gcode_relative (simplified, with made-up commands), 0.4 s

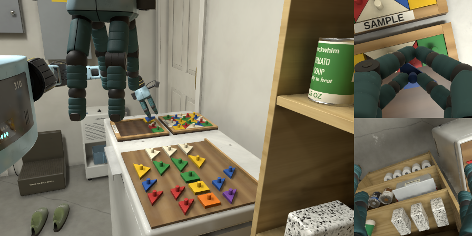R 406 -266 399, 0 0 -100, 0 100 0, 112, tips 19 -66 131, 19 66 131, -19 66 131, -19 -66 131. L 401 611 91, 42 2 -91, 10 -99 2, 0, tips 19 9 131, 19 -4 131, -19 -12 131, -19 12 131. Base. Camera 473 -575 473, 4 95 -32, 100 -3 2

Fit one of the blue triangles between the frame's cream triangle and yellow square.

T1 G91 G1 X0.0 Y0.4 Z0.1
T2 G91 G1 X-4.8 Y34.5 Z-12.6
